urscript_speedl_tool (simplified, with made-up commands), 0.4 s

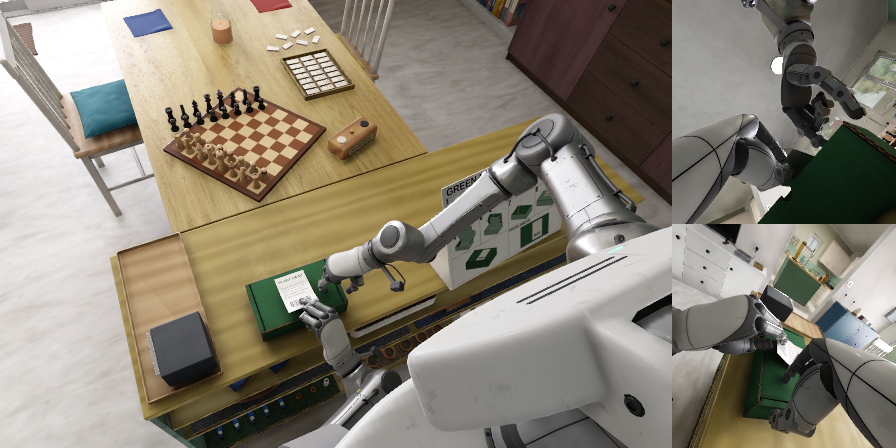R 59 957 477, -6 100 0, -100 -6 -3, 26, tips 14 22 134, 16 81 135, 7 47 80, -11 43 71. L -21 945 428, -71 28 64, 11 95 -29, 0, tips 18 -49 133, 19 -60 135, 7 -49 68, -11 -47 60. Base. Camera 1779, 5 82 58, 100 -6 0

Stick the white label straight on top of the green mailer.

right: speedl(in_tool([-0.011, 0.009, -0.045, -0.01, 0.00, 0.01]), a=5)
right: rq_move(193)
right: set_thumb([0.000, 0.000, 0.000])
right: set_index([0.001, -0.008, -0.001])
right: set_middle([0.000, 0.000, 0.000])
right: set_ring([0.000, 0.000, 0.000])
left: speedl(in_tool([0.000, 0.000, 0.000, 0.00, 0.00, 0.00]), a=5)
left: rq_move(255)
left: set_thumb([0.000, 0.000, 0.000])
left: set_index([0.000, 0.000, 0.000])
left: set_middle([0.000, 0.000, 0.000])
left: set_ring([0.000, 0.000, 0.000])
set_base([0.000, 0.000, 0.000])
